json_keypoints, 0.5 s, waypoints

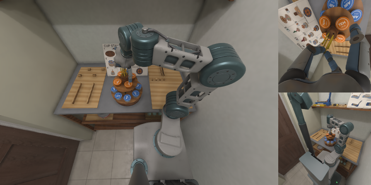R 451 246 358, 48 26 -83, -46 89 1, 1, tips 0 -10 158, 103 0 153, 0 11 157, -102 0 153. Base. Camera 10 162 730, 54 -1 -84, -2 -100 0
{"arm": {"points": [392.8, 214.9, 457.9, 455.8, 237.0, 357.6, 446.0, 255.8, 357.8], "thumb": [0.0, -9.6, 158.0], "index": [102.7, 0.0, 153.1], "middle": [0.0, 10.7, 157.5], "ring": [-101.5, 0.0, 153.3]}, "base": [0.0, 0.0, 0.000]}

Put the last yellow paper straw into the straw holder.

{"arm": {"points": [392.8, 217.7, 450.1, 455.6, 239.6, 349.7, 446.3, 257.3, 349.8], "thumb": [0.0, -4.4, 154.5], "index": [102.5, 0.0, 153.2], "middle": [0.0, 1.7, 153.0], "ring": [-101.6, 0.0, 153.2]}, "base": [0.1, 0.0, 0.001]}
